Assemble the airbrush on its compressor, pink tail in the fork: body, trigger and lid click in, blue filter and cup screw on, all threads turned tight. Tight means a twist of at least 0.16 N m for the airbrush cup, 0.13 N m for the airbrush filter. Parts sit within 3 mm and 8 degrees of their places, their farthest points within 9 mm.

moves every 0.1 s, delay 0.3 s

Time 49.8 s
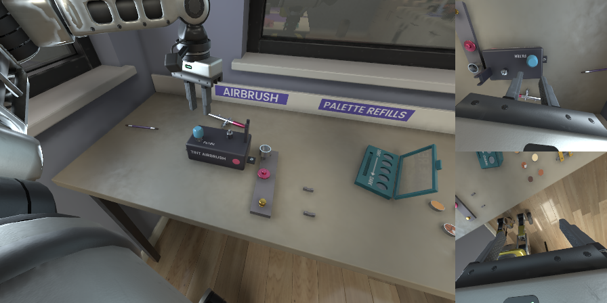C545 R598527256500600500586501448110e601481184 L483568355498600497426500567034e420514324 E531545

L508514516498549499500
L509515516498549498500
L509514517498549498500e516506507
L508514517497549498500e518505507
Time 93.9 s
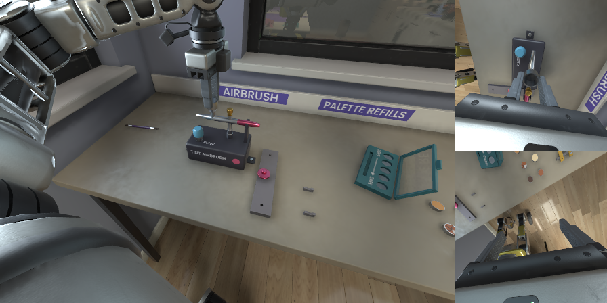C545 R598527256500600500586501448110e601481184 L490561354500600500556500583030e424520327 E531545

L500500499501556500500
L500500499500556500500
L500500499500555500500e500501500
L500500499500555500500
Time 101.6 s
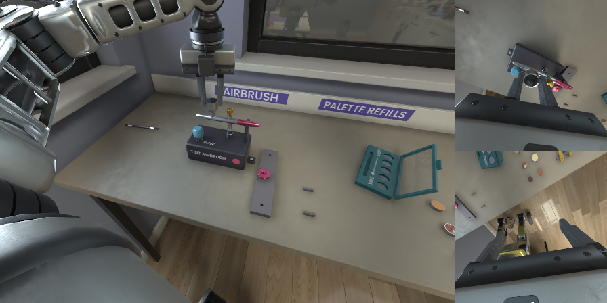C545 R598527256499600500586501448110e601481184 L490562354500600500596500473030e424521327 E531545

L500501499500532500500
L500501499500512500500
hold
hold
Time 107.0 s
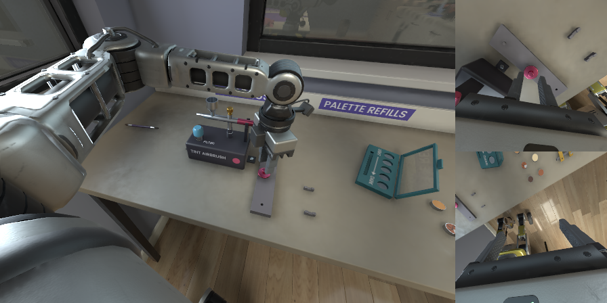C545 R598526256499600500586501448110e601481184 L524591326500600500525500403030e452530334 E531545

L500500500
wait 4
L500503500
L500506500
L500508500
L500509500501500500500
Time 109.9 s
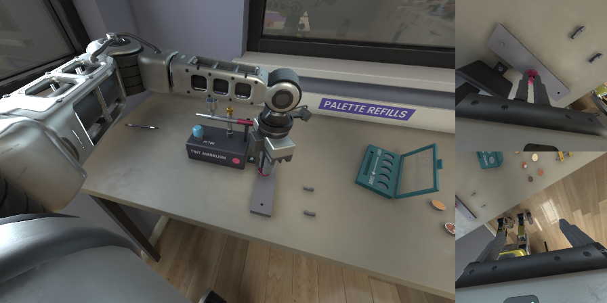C545 R598526256499600500586501448110e601481184 L524591326500600500525500403012e452530334 E531545

L495450505499492500500
L493447506500490501500
L492447506500489501500
L489451509500489500500
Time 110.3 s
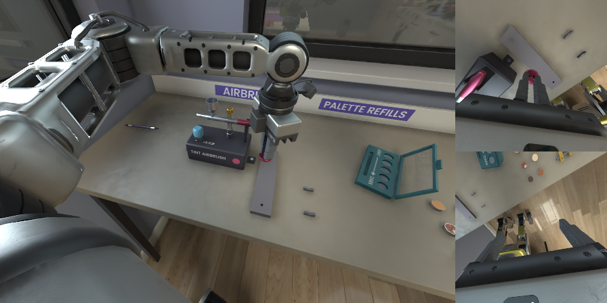C545 R598526256500600500585501448110e601481184 L523575328501600500532500405012e450521333 E531545

L484458513500490500500
L475469520500490500500e481487495
L468479526500490500500e474493495
L462487531500489500500e471500495
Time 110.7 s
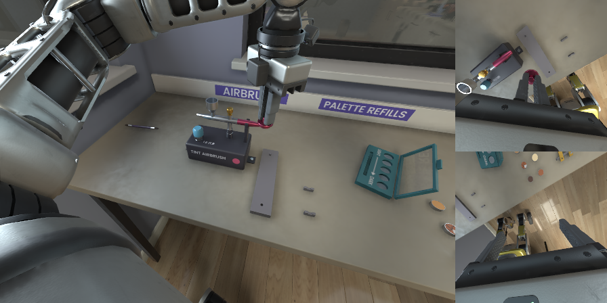C545 R598526256499600500586501448110e601481184 L518552331500600500547500412012e447513332 E531545

L459492534500489501500e471503494
L462495532500491501500e475504494
L467498527500492500500e480504495
L476501519500494500500
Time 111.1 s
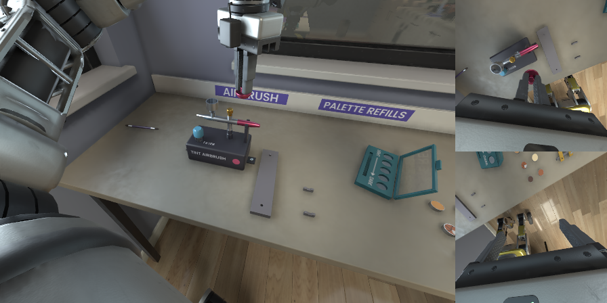C545 R598527256499600500585501448110e601481184 L503544343501600500561500420012e435512329 E531545

L485503512500497500500
L494504506
L499504501501499501500
hold
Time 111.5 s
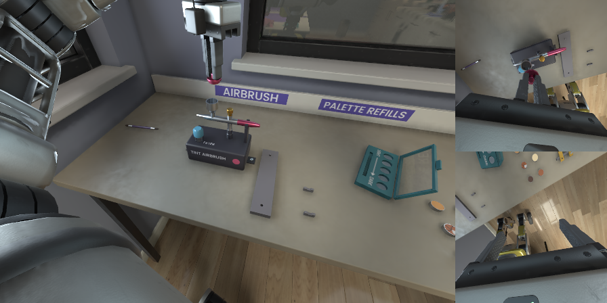C545 R598527256500600500586501448110e601481184 L491544353501600499569499427012e428514327 E531545

L501501500500500500500
hold
L500500500
hold
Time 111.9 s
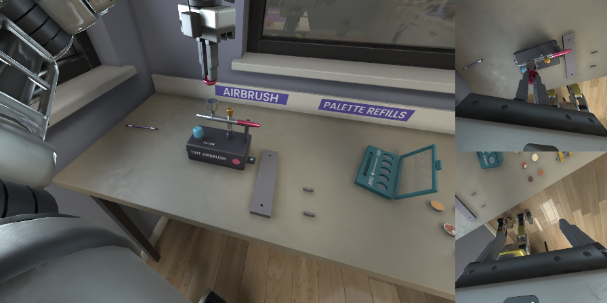C545 R598527256499600500586501448110e601481184 L490545354500600500569500428012e428515327 E531545

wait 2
L500503500
L500507500
L500513500
L500518500
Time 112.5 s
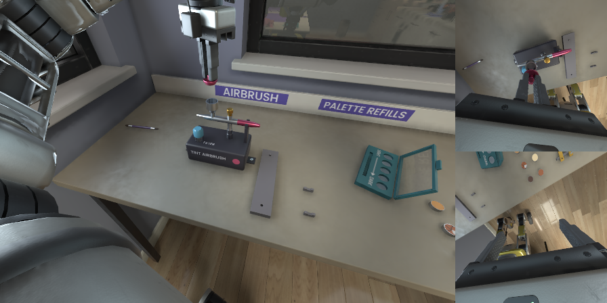C545 R598527256499600500586501448110e601481184 L490545354500600500569500428012e427515327 E531545

L500519500
L499517500
L500513500
L500511500
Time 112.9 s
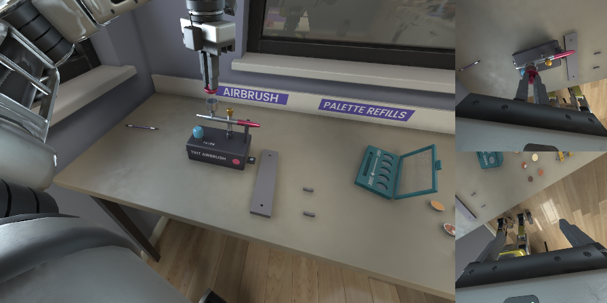C545 R598527256499600500586501448110e601481184 L490552354500600500569500428012e426518328 E531545

L500508500
L500506500
L500505499
L500504499
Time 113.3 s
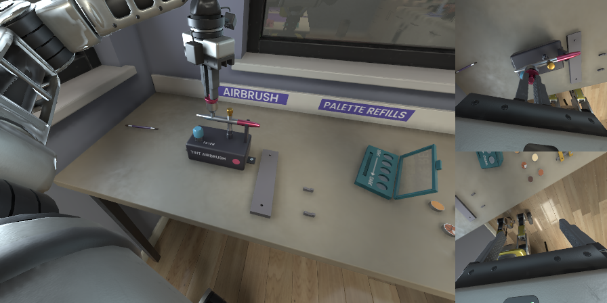C545 R598527256499600500586501448110e601481184 L490557354500600500569500428012e425520328 E531545

L500508499
L500512499
L500515499
L500519499
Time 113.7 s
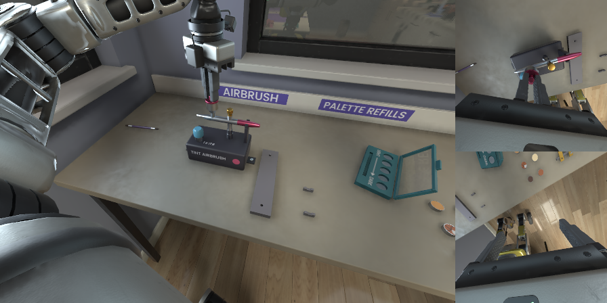C545 R598527256500600500586501448110e601481184 L490558354500600501569500428012e425520328 E531545

L500520499
hold
hold
L499513499
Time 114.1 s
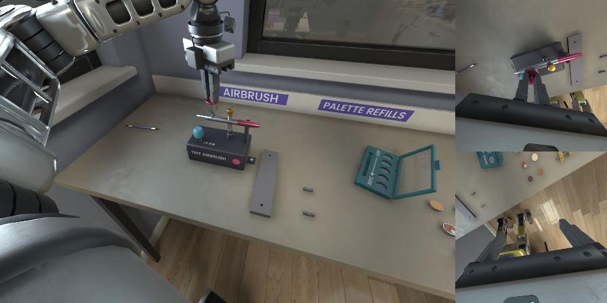C544 R598527256500600501586501448110e601481185 L490559355501600502570500428012e425521328 E531545

L499507499
L500503499e501498500
L500501499e500495499
L500500499e499497499
L500500499499500500511
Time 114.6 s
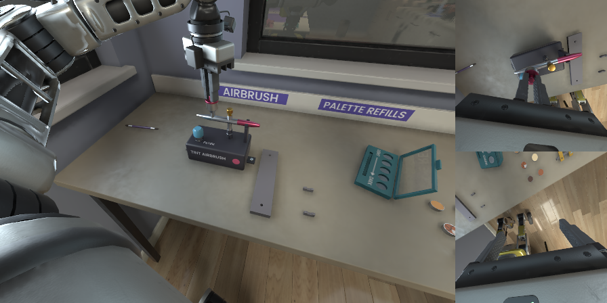C545 R598527256499600500586501448110e601481184 L490558354500600501569500428012e425520327 E531545

hold
hold
hold
L500499500
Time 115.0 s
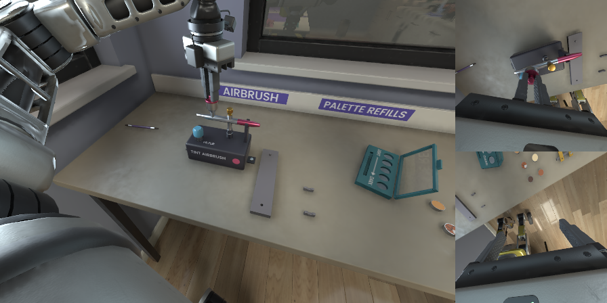C545 R598526256500600500586501448110e601481184 L490558354500600500569500428023e425519327 E531545

L500497500
L500493500500500500540
L499488499500500500540
L496483498500500500540
L490478496500500500521
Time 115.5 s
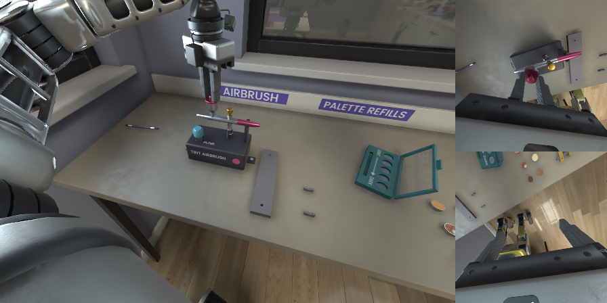C545 R598527256500600500586501448110e601481184 L490557354500600500569500428028e425519327 E531545

L483476493
L475476489
L469477487
L470480487
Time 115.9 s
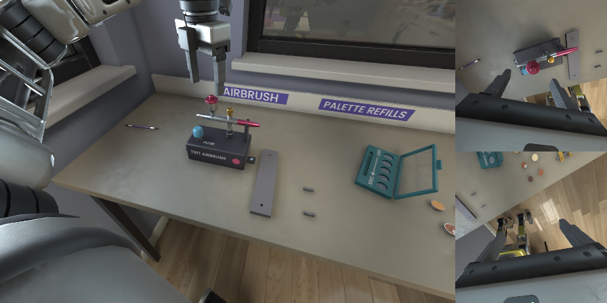C545 R598527256499600500586501448110e601481184 L485547352500600500569500428080e423517326 E531545

L474484489e481495487
L482489492e486492489
L489493495e492494493
Le497497497
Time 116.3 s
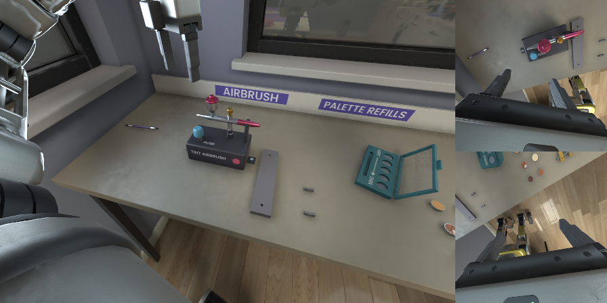C545 R598527256499600500586501448110e601481184 L473539347501600500569500428080e414516320 E531545

L499500500
hold
hold
L500500500
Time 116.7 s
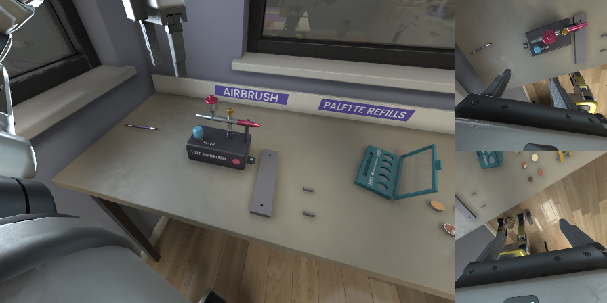C545 R598527256499600500585501448110e601481184 L470537345500600500569500428080e411514318 E531545

hold
hold
hold
hold
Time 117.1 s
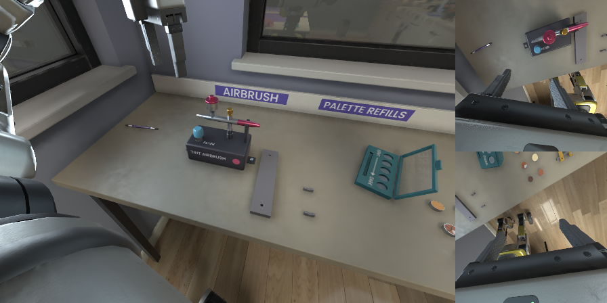C545 R598527256499600500586501448110e601481184 L470537345500600500569500428080e411514318 E531545

hold
hold
hold
hold
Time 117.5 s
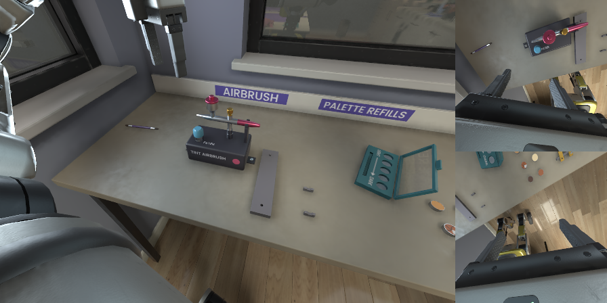C545 R598527256499600500586501448110e601481184 L470537346500600500569500428080e411514318 E531545

done
